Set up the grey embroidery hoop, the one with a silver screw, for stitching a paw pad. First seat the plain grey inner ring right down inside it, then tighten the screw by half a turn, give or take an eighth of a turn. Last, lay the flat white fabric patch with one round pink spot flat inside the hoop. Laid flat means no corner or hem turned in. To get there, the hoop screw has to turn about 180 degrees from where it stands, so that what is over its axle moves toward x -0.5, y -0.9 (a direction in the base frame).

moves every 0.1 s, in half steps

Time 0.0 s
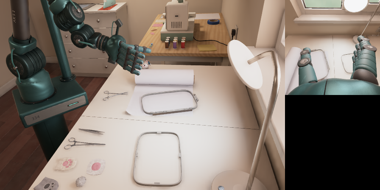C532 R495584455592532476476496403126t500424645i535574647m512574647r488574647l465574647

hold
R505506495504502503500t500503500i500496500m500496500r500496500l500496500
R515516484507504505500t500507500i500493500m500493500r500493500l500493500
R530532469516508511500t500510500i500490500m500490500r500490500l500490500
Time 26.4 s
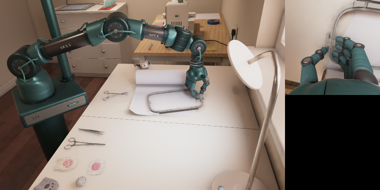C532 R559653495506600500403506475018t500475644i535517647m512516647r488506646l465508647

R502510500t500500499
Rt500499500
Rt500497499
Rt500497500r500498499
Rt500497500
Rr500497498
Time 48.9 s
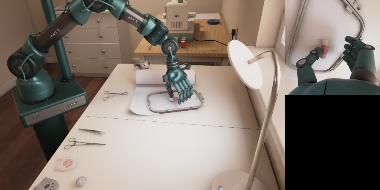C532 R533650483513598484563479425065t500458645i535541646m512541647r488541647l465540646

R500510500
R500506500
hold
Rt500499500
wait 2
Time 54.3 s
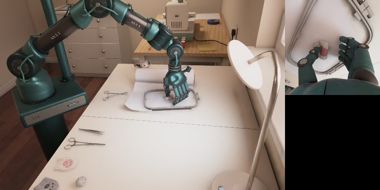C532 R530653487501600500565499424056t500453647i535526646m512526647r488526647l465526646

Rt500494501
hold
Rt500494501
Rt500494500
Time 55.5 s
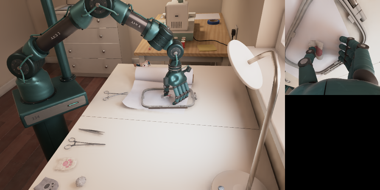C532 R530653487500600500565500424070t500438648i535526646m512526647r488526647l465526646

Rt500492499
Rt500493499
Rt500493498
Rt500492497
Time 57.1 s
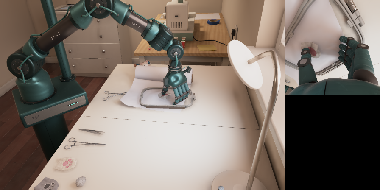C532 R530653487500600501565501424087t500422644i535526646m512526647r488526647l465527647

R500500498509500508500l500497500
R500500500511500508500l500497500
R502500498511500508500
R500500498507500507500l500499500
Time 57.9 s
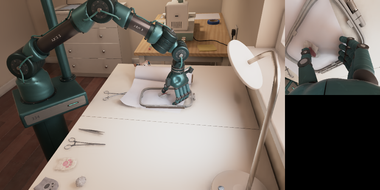C532 R530652487493599508564510424086t500422644i535526646m512526647r488526647l465526647

hold
R505504497
R507506493500496500500
R512506490500494500500
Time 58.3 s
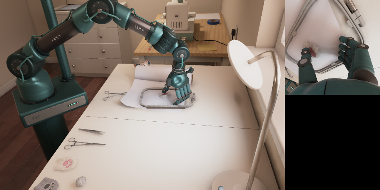C532 R531653486493600507566510425086t500422644i535525646m512525646r488525646l465525646

R515504486500492500500
R515504484502490500500l500502500
R515504484502490500500l500503500
R515504484500490500500l500504501
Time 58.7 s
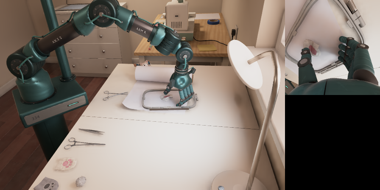C532 R534653483493599507570510429085t500422644i535525646m512525646r488525646l465526646

R517504485500492500500l500505501
R517504485500492500500l500505502
R517504483500490500500
R515504484500490500500
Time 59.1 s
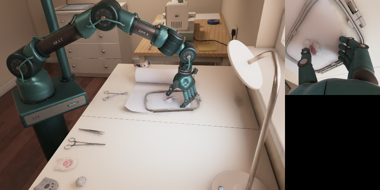C532 R537652480492600506574510434086t500422644i535526646m512525647r488525647l465526647

R513504486502492500500l500504501
R508504491l500502500
Rl500501500
Rl500502500
Rl500503501
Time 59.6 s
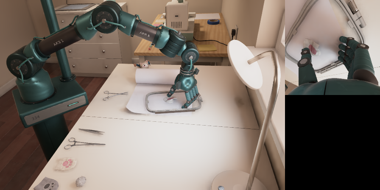C532 R539653479492599507576510436085t500422644i535526646m512525646r488525646l465525646

Rl500504501
R500498500l500505501
R498486502l500506501
R488478508l500506502
R474480518l500501501
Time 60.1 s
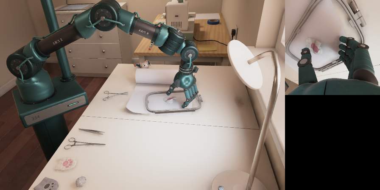C532 R537650480492599507576510436086t500422644i535526646m512526647r488526647l465531648

R461490525l500497500
R456496529l500496499
R456500529l500496499
R458502529l500498499
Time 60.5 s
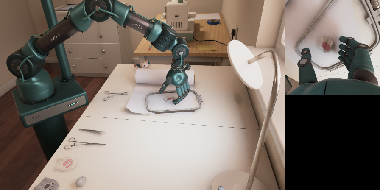C532 R529649486493599507576510436086t500422644i535526646m512526647r488526647l465527647

R467502524
R476504518
R486504512
R488506510
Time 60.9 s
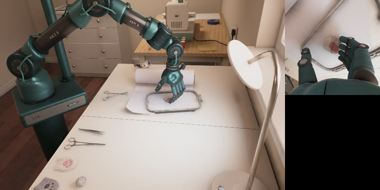C532 R524650489492599507576510436086t500422644i535526646m512526647r488526647l465526647

R488506510
R488504510
R488504508
R488504508
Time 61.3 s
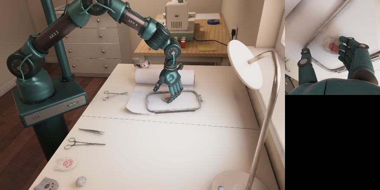C532 R522651491492599507576510436086t500422644i535526646m512526647r488526647l465526647

R490502510
R490502510
R488502510
R488502508
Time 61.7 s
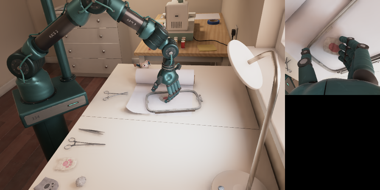C532 R519651493492599507576510436086t500422644i535526646m512526647r488526647l465526647

R493502507
hold
hold
hold
R500486500
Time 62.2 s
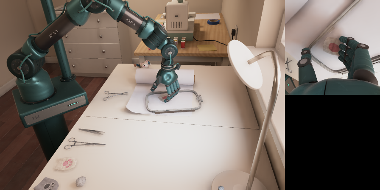C532 R519652494492599507576511436086t500422644i535526646m512526647r488526647l465526647

R498470500
R494454501499500496500
R488442500498500489500
R475428502496500479500
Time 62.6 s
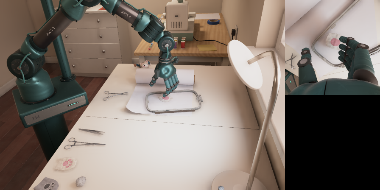C532 R517642494497600506577506436086t500422644i535526646m512526647r488526647l465526647

R461420501493500470500
R455416504492500464500
R453416502495502462500
R455418502494502464500
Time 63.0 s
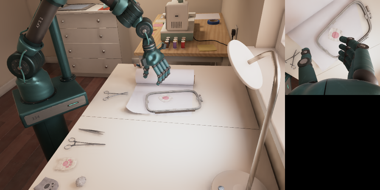C532 R509625494522598502575485435086t500422644i535526646m512526647r488526647l465526647

R459426501494500468500
R469442502494500475500
R480460500497500483500
R490480500499500492500
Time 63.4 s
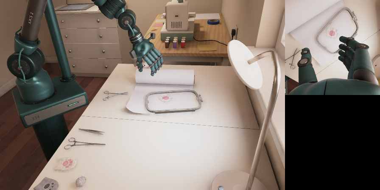C532 R504614494537593499571471436086t500422644i535526646m512526647r488526647l465526647

R496494501
hold
hold
hold
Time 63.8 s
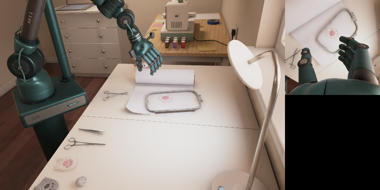C532 R503614494537593499571471436086t500422644i535526646m512526647r488526647l465526647

hold
hold
hold
hold
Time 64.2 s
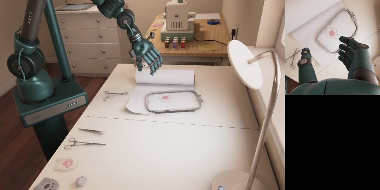C532 R503614494537593499571471436086t500422644i535526646m512526647r488526647l465526647

done
